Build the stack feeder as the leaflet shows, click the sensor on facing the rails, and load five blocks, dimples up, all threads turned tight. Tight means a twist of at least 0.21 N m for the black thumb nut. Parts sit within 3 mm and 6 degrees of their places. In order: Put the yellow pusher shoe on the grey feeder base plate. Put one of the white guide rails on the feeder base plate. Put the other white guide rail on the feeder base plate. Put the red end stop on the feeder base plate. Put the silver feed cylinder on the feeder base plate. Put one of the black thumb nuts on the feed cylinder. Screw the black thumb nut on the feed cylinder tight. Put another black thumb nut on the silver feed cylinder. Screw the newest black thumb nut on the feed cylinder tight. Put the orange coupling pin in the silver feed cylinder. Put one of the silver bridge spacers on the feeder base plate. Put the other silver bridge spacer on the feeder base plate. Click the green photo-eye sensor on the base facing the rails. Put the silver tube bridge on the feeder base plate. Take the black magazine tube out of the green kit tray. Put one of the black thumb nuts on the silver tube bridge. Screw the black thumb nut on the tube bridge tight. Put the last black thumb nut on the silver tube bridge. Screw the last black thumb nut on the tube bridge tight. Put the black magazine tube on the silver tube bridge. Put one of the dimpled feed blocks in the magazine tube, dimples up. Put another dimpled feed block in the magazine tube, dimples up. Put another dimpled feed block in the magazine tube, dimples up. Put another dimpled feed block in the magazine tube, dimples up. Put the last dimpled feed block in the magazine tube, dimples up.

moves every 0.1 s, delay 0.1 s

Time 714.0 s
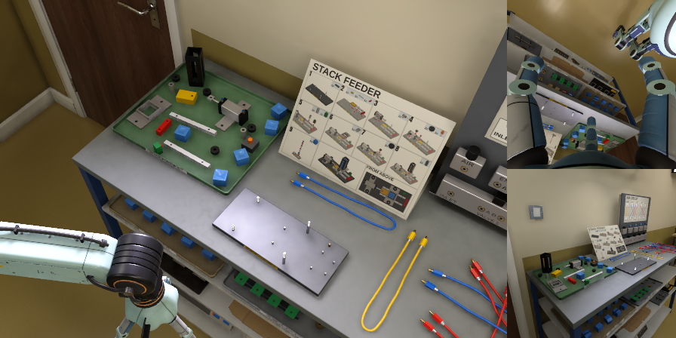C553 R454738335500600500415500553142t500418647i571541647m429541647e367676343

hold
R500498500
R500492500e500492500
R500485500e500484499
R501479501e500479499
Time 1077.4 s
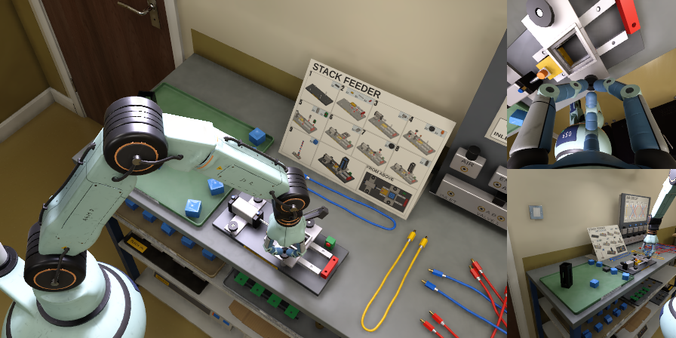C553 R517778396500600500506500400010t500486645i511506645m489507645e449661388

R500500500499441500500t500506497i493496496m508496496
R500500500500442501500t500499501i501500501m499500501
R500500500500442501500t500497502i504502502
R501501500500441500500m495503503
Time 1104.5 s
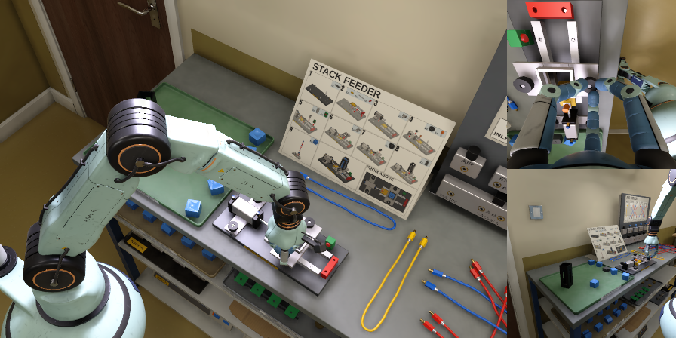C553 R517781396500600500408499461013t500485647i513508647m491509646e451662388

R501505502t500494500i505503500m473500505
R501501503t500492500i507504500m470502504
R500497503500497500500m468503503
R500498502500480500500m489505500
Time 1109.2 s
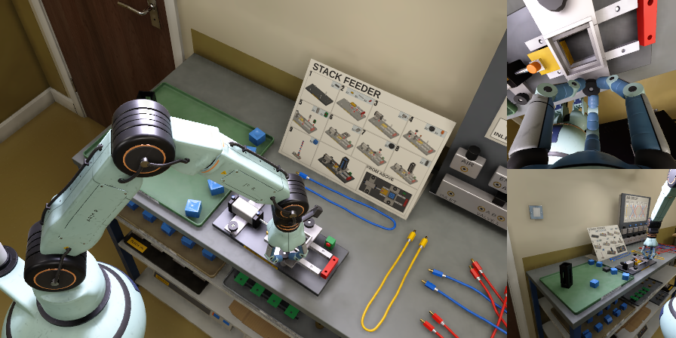C553 R517784396499600500501500400019t500482646i517507646m488511646e452663389

R502498500500508500500
R502498500500506499500m529472470
R501498500500506499500
R502498500500506500500
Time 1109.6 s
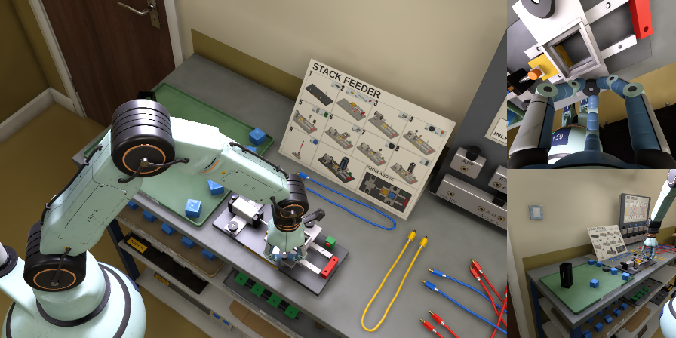C553 R517784396500600500493500400019t500482646i517507646m488511646e452663389

R502498500500505500500i462483470m529471470
hold
R502498500500502500500
Rt501531480i462484471m528470470
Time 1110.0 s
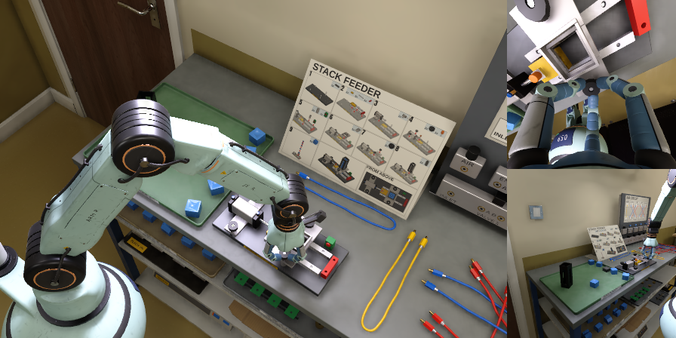C553 R517784396499600500488500401019t500482646i517507646m488511646e452663389

hold
R500500500500500500500
hold
hold
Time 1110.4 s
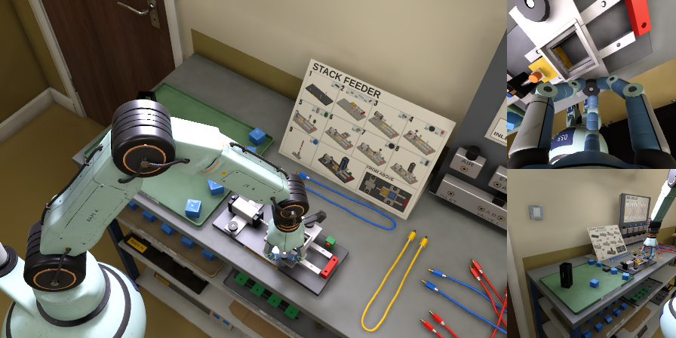C553 R517784396499600500488500401019t500482646i516508646m487510646e452663389

hold
R501499500500495500500t501527484i468485477m529475473
R502498500500489499500t500512494i484494492m511487492
R501498500500492499500t500499500i501500500m500501500
Rt500497500i503500500m499502500
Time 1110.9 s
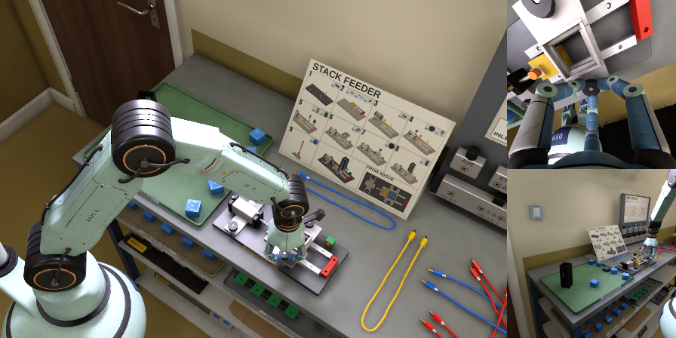C553 R517784396500600500497500400020t500481646i516508646m486510646e452663389

Rt500496500i504501500m498503500
R501499500m498502499
Rt500499500i502501500
hold
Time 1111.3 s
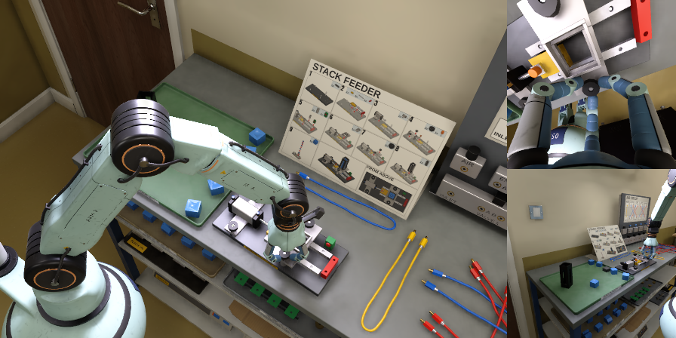C553 R517783396500600500499500400028t500477646i520510646m483513646e452663389

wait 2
R499501500
hold
R500501501t500499500i500501500m497500500
Rm497500501
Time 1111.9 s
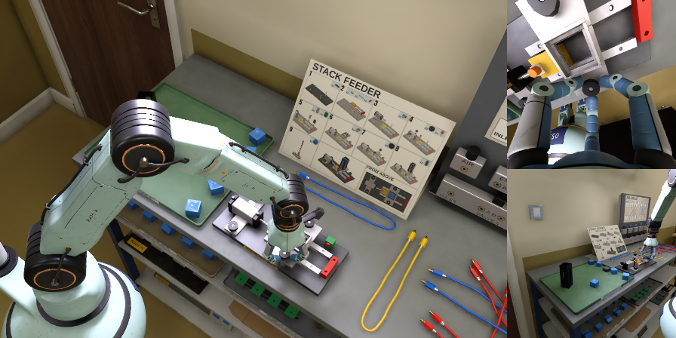C553 R517783396500600500499500400029t500477646i521510646m482513646e452663389

Rt500499500i501502500m497500501
Rt500498501
R497488503500499500500t500485500i511507500m489505500
R492466510500496500500t500476500i515509500m484508500
R482462522499492500500t500480500
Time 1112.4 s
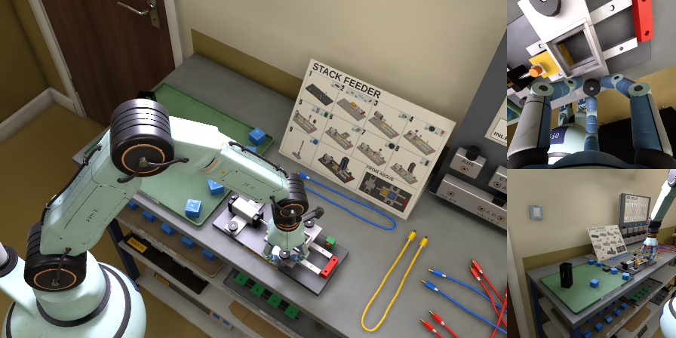C553 R516780398500600500500500400044t500469647i526515646m475515647e447660389

R470477536499488501500t500493500
R464490545500485501500t500501500i503502500
R462494548501483500500t500503500
R461494548501483501500
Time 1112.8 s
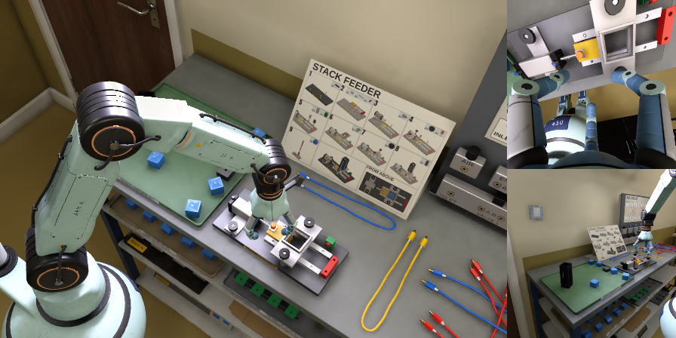C553 R505770411500600499517499401068t500456647i536520646m464521647e438655392

R461494548500484501500
R462495547500484501500
R462494547501483501500
R461494548501483501500
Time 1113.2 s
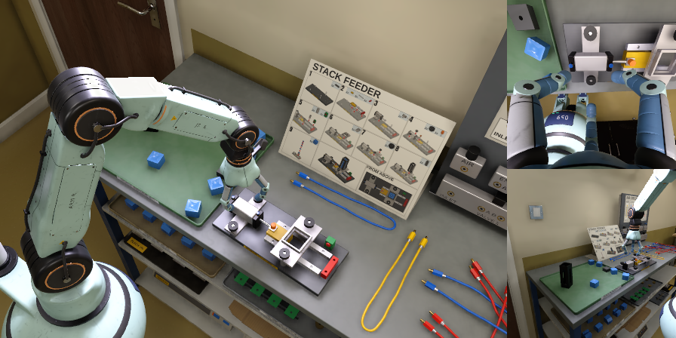C553 R488768432500600499541499409068t500458646i536521646m464521647e428652397

R461494547501484501500
R461495547501484501500
R462495547501484501500
R462494548501483501500
